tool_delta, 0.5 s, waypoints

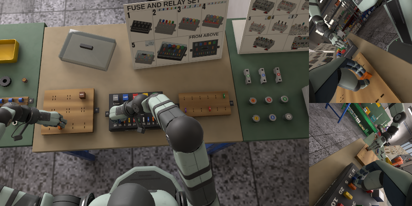R -150 979 242, -3 100 -1, -100 -3 0, 2, tips 13 33 105, 20 47 106, 6 48 105, -9 36 47. L -407 994 223, 4 100 -1, -100 4 -5, 16, tips 12 -25 105, 20 -54 105, 5 -53 105, -8 -34 55. Base. Camera 1897, -1 95 31, 100 1 0

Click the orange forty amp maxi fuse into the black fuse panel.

R500500500500500500506t500497500i500504500m500504500r500500500 L500500500500499500484t501494500i500507500m500507500r500500499 B500500500
